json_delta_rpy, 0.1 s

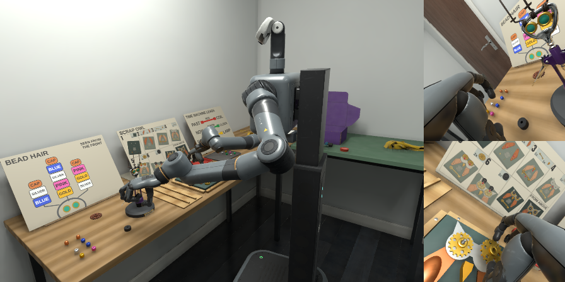R 452 68 857, 1 -1 -100, 96 -29 1, 23, tips 17 20 108, 26 73 109, 6 45 63, -14 43 57. L 398 571 906, 26 27 -93, -69 -62 -37, 29, tips 17 -15 108, 27 -77 109, 6 -44 75, -13 -40 66. Base. Camera -272 1169 1378, 47 -84 -28, -88 -48 -4

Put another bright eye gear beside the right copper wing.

{"right": {"position": {"x": 0.0, "y": -0.3, "z": -1.7}, "rotation": {"roll": -0.2, "pitch": 0.0, "yaw": 0.0}, "grip": 0.08}}
